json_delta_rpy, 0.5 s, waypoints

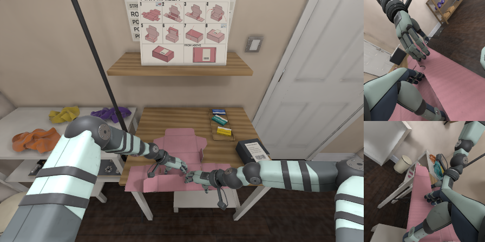R 402 -64 822, 6 13 -99, 42 90 14, 81, tips 12 -10 103, 18 89 104, 3 90 105, -12 91 102. L 483 33 793, 2 -3 -100, -4 100 -3, 81, tips 13 10 103, 18 -89 104, 3 -91 105, -11 -90 102. Base. Head 0 42. Camera 133 1 1456, 74 0 -67, 0 -100 0

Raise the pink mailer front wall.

{"right": {"position": {"x": 4.9, "y": -9.1, "z": -6.3}, "rotation": {"roll": -0.9, "pitch": 0.9, "yaw": -1.9}, "thumb": {"thumb_x": 0.4, "thumb_y": 0.0, "thumb_z": 0.3}, "index": {"index_x": -0.1, "index_y": -0.4, "index_z": 0.0}, "middle": {"middle_x": 0.1, "middle_y": -0.3, "middle_z": 0.0}, "ring": {"ring_x": -6.1, "ring_y": -12.4, "ring_z": 3.1}}, "left": {"position": {"x": -4.2, "y": 2.1, "z": -11.4}, "rotation": {"roll": 1.5, "pitch": 1.1, "yaw": -0.3}, "grip": 0.89, "thumb": {"thumb_x": -0.3, "thumb_y": -4.0, "thumb_z": 0.7}, "middle": {"middle_x": 4.0, "middle_y": 11.0, "middle_z": 2.0}}, "base": {"forward": 0.1, "left": 0.0, "turn_left": 0.0}}
